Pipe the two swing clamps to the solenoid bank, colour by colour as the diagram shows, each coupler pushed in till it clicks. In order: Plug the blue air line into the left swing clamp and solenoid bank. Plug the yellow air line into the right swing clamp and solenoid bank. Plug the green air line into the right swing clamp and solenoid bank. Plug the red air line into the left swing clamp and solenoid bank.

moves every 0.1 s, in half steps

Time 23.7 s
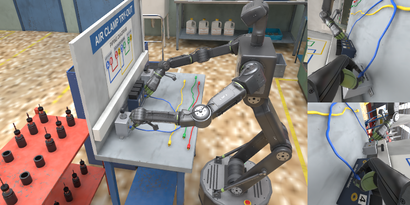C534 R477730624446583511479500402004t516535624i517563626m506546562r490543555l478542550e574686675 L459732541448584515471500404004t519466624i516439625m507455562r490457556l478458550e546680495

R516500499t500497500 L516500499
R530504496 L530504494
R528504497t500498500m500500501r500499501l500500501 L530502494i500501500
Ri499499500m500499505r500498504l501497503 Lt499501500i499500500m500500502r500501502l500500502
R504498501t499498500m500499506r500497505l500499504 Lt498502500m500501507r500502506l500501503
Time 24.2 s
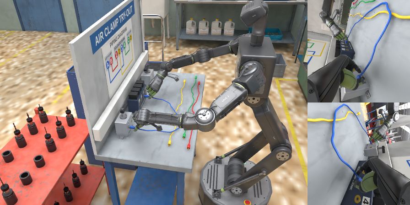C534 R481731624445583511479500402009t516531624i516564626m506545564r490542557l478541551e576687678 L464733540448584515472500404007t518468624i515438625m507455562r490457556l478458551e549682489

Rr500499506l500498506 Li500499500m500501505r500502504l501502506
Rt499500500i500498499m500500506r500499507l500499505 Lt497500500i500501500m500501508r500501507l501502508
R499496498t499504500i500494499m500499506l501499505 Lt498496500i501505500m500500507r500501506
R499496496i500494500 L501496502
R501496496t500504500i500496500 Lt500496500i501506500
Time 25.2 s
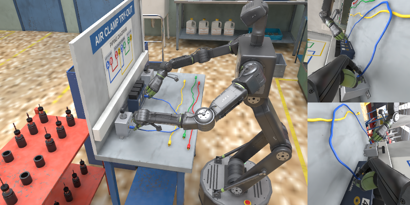C534 R481731623446583511480500402000t515535625i517555626m506544574r490540566l479539559e576687677 L463733540448584515472500404000t515464625i516444626m507456574r490460566l478461560e549682490

R493494504i501493499 L492492502t502478491i504524489
R490494508499502503500t499502499i500496499 L490490503t502475489i505527487m500500497r500500497l501500497
R490494508t500515496i502487495m500500499r500500499l500500499 L489490504501498504500t502472487i505530485m500500497r500500497l501500497
Rt500527490i504476489m500500497r500500497l500500498 L490492503t502471486i505531483m500500497r500500497
Rt502534485i506469483l501500497 Lm500500497r500500497l500500498
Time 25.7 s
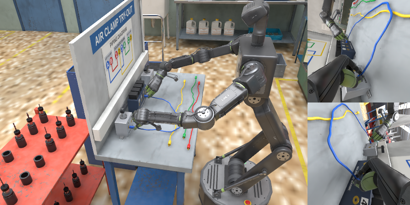C534 R480730623445583511479499402000t517534625i517552626m506544573r490540565l479539558e575687676 L463732540448584515472500404000t517462624i517446626m507456569r490460561l479460556e548680491

Rm500500497r500500497 Lm500500497r500500497l500500498
R493496504501500502500t502533485m500500497r500500497l501501497 Lm500500497l500500498
R489496506m500500497 L486494502m500500497r500499497l500499498
R485498505i506469483m500500497r500500497l500500498 L484496501
R481498506501502504500m500500497r500500497l500500498 L480496502m500500497l500499498
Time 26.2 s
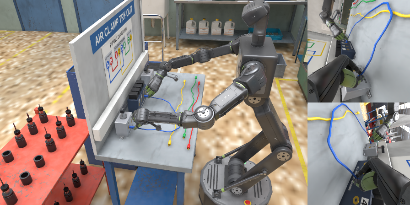C534 R480731623446583511479499402000t517535625i517552626m506544568r491540561l479540555e575687675 L463733540448584515471500404000t517462624i517446626m507456565r490459558l479460553e547680492

R478496509 L476494504
R474496511m500500497r499501498l500501498 L474494504m500499498r499499499
R473498513 L475496506501498504500
R477498514 L477494506l500499499
Rm500501498r500501499l500501499 Lt502471486r500498499
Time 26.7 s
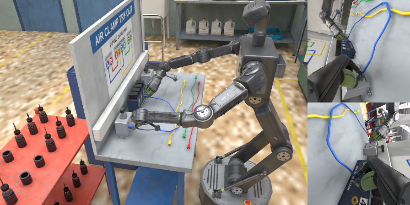C534 R479730623445583512479500402000t518535625i517552626m506544565r490541558l479540552e574687674 L461733540448584515471500404000t517462624i517446626m507455563r490458556l478459551e546680494

hold
hold
R494500506501500502500t501532486r500501499 L492494502501498502500t502472487i505530484
R510500499500500500500t499522491i503480490m500500503r500500501l500500501e508496516 L508496498500500500500t501482492i503520490m500500502r500501502l500501501
R516500497t498504498i500501498m500500506r500499504l500499503 L512496498t499499498i500501497m500501507r500502507l501501503
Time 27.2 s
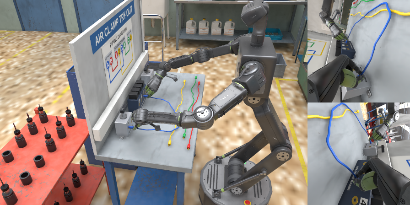C534 R479730623445583512478500402000t517535624i517553626m506545564r490541557l478541552e574686675 L462733540449584515471500404000t517462624i518446626m507455564r490457557l478459551e547680492

R520498498t498493500i498514500m500497509r500499509l501498507 L516494499500498500500t498510501i498488500m500503509l501502508
R525486498498502501500t497490500i498515499m500499508 L522484497500494500500t498512501i498487500m500502508l501501505
R526472502498508501500t498489500i498514499m500499504r500500505 L524470496498488501500t499512501i497486501r500500502
R533464518500520500500t499495500i499506500m500500502l500500502 L527464493498478501500t500506500i499495500m500500502r500500502l500500502
R542462532500528500500t500499500i500500501m500500501 L534462493498468501500t500501500m499499502r500500502l500501502
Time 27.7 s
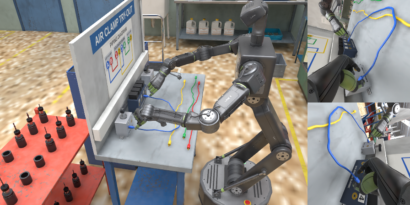C534 R486725625447583517468499405015t514526624i515569625m507543573r490540566l479539559e578685682 L467727538447584507484499401015t515475624i515432625m507457573r490459564l479460558e553678483

R548468545500532500500i500498501 L537468492498464501500i500502500r500500502l500500502
R550476549500532500500i500498500 L539476491500464500500l500500501
R550482551500532500500 L541484491500464500500i500501500r500501501
R552486550500532500500 L541486491500462500500
R553488552500532500500 L539490491500462500500r500501501
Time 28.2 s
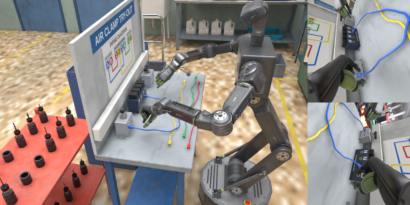C534 R500719639454583532441499419014t515526624i515567625m507543574r490540566l479539559e589686693 L477721535446584489519499402014t515474624i515433625m506457574r490460566l478461559e563672470

R551492553502532499500 L539492491500464500500
R549494553502532499500 L537492492498464501500
R550496551500532500500 L535494491498462501500
R551498553500532500500 L537496490500462500500
R549500553500530500500 L537498490501462502500e507500496
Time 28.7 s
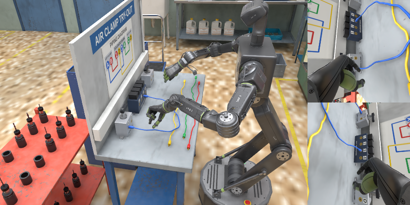C534 R514719654466583545420499440014t515526624i515567625m507543574r490540566l479539559e601688700 L488720532453583471551498414014t515474624i515433625m506457574r490460566l478461559e568671466

R549500553502530499500 L537498490499462503500
R549502553502532499500 L535500491498464501500
R549504553500532500500 L535504491500464500500
R550504555500532500500 L534504489500464500500
R550506555502532499500 L536506488498464501500
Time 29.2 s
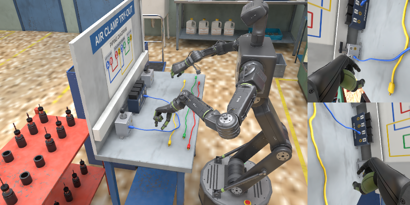C534 R527720669480582553406499467014t515526624i515567625m507543574r490540566l479539559e612687705 L498721528465583456577499436014t515474624i515433625m506457574r490460566l478461559e569673466

R549510553502532499500e532488515 L535508491498464501500
R547514552500532500500 L535512491498462501500
R547514552500532500500 L535514491498464501500
R547520552502532499500 L532520489498464501500
R543526549502532499500 L530524490498464501500
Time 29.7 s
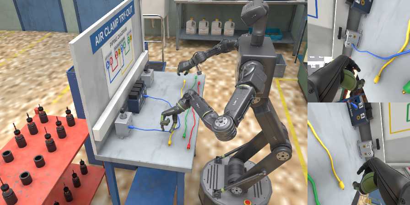C534 R541725684497582557400499497014t515526624i515567625m507543574r490540566l479539559e622684709 L507726525481582446594499466014t515474624i515433625m506457574r490460566l478461559e566680471

R530528532502530499500 L521526493500464500500
R514524518500528500500 L511526496500466500500
R506514506500518500500 L504514499498480501500
L502504499498494501500
hold
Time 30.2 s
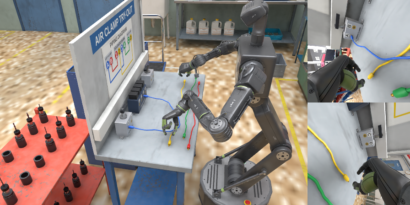C534 R544729688507582557401499514014t515526624i515567625m507543574r490540566l479539559e623687708 L509731525492582443599500485014t515474624i515433625m506457574r490460566l478461559e564686476

hold
R502498499
hold
hold
R498498501 L499500498
hold
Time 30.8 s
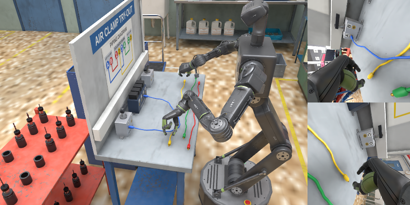C534 R544729688507582557401499514014t515526624i515567625m507543574r490540566l479539559e623687708 L509731524492582443599499485014t515474624i515433625m506457574r490460566l478461559e564686476

L502498499
hold
hold
R504516499500504500500 L503516497500504500500
R504536499500506500500 L504534492500508500500
R504548499500506500500 L504544492501508502500
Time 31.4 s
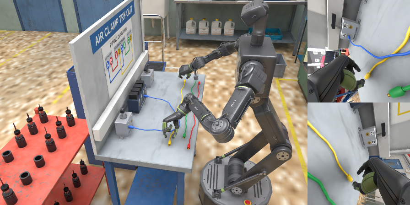C534 R544735688509582557401499517014t515526624i515567625m507543574r490540566l479539559e623689706 L510736524490582443598499481014t515474624i515433625m506457574r490460566l478461559e565687475

R502546499500506500500 L504546494501508502500
R504536499 L503536497
R501522497500502500500 L501522497
R502510499 L502508499500502500500
hold
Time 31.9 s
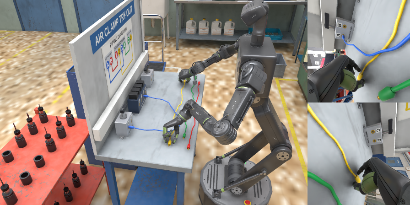C534 R544742688511582556402499519014t514526624i515567625m507543574r490540566l479539559e622693704 L510743523488582444598500478014t515474624i515433625m506457574r490460566l478461559e568689475

hold
Rt501501500
Rt501504500i501495500 Lt500495500i500505500
R501500502 L500500500
R501500504 Lt500495500i500505500
Rt500504500i500494500 L503500501t500496500i500506500
Ri500494500 Lt501496500i501506500
